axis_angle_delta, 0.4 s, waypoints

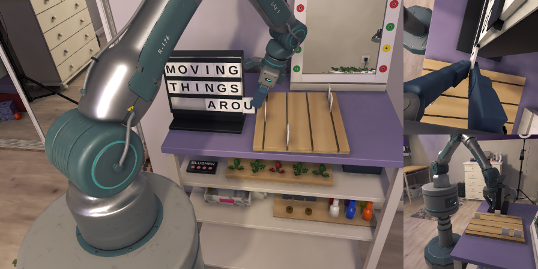R 603 23 88, -13 33 -93, 93 38 0, 3. Camera -179 -437 638, 60 54 -58, 61 -79 -11

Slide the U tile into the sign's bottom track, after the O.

position: -0.4 0.9 0.0; rotation: 0.72 0.51 0.47 0.1; gripper: 0.0
